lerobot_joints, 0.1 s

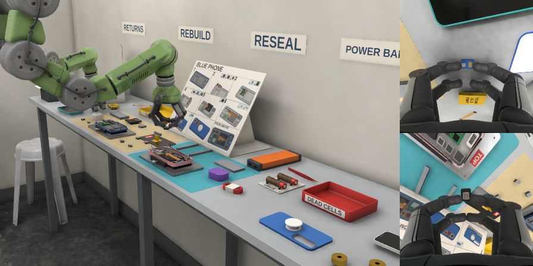R joints 1 -15 55 74 133 138 -1, 496 -182 83, 11 9 -99, -64 77 0, 11, tips 18 -13 131, 18 14 131, -18 7 128, -18 -8 128. L joints 36 13 38 43 40 -107 -100, 521 486 3, 14 -2 -99, 15 99 0, 17, tips 18 18 130, 18 -16 131, -18 -14 130, -18 14 130. Torso joints 739. Base. Camera -260 -1421 485, 56 78 -28, 81 -58 0
{"right_j1.pos": 1.1, "right_j2.pos": -14.8, "right_j3.pos": 55.4, "right_j4.pos": 73.9, "right_j5.pos": 132.7, "right_j6.pos": 138.4, "right_j7.pos": -1.4, "right_grip.pos": 9, "right_thumb_x.pos": 18.2, "right_thumb_y.pos": -13.4, "right_thumb_z.pos": 131.3, "right_index_x.pos": 18.4, "right_index_y.pos": 13.5, "right_index_z.pos": 131.4, "right_middle_x.pos": -18.4, "right_middle_y.pos": 6.8, "right_middle_z.pos": 128.2, "right_ring_x.pos": -18.4, "right_ring_y.pos": -7.6, "right_ring_z.pos": 128.2, "left_j1.pos": 35.9, "left_j2.pos": 13.2, "left_j3.pos": 38.3, "left_j4.pos": 42.9, "left_j5.pos": 39.9, "left_j6.pos": -107.4, "left_j7.pos": -100.1, "left_grip.pos": 14, "left_thumb_x.pos": 18.2, "left_thumb_y.pos": 17.6, "left_thumb_z.pos": 130.4, "left_index_x.pos": 18.4, "left_index_y.pos": -15.7, "left_index_z.pos": 130.5, "left_middle_x.pos": -18.4, "left_middle_y.pos": -14.2, "left_middle_z.pos": 130.1, "left_ring_x.pos": -18.4, "left_ring_y.pos": 14.3, "left_ring_z.pos": 130.0, "t1.pos": 739.3, "forward.pos": 0.0, "left.pos": 0.0, "turn_left.pos": 0.0}

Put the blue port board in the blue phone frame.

{"right_j1.pos": 1.1, "right_j2.pos": -14.8, "right_j3.pos": 55.4, "right_j4.pos": 73.9, "right_j5.pos": 132.6, "right_j6.pos": 138.4, "right_j7.pos": -1.4, "right_grip.pos": 0, "right_thumb_x.pos": 18.2, "right_thumb_y.pos": -8.4, "right_thumb_z.pos": 128.3, "right_index_x.pos": 17.4, "right_index_y.pos": 5.5, "right_index_z.pos": 127.4, "right_middle_x.pos": -18.4, "right_middle_y.pos": 5.8, "right_middle_z.pos": 127.9, "right_ring_x.pos": -18.4, "right_ring_y.pos": -6.8, "right_ring_z.pos": 127.9, "left_j1.pos": 35.9, "left_j2.pos": 13.3, "left_j3.pos": 38.3, "left_j4.pos": 42.9, "left_j5.pos": 39.9, "left_j6.pos": -107.4, "left_j7.pos": -100.1, "left_grip.pos": 1, "left_thumb_x.pos": 18.2, "left_thumb_y.pos": 13.4, "left_thumb_z.pos": 127.9, "left_index_x.pos": 18.4, "left_index_y.pos": -9.6, "left_index_z.pos": 127.0, "left_middle_x.pos": -18.4, "left_middle_y.pos": -8.6, "left_middle_z.pos": 127.1, "left_ring_x.pos": -18.4, "left_ring_y.pos": 8.7, "left_ring_z.pos": 127.0, "t1.pos": 739.3, "forward.pos": 0.0, "left.pos": 0.0, "turn_left.pos": 0.0}
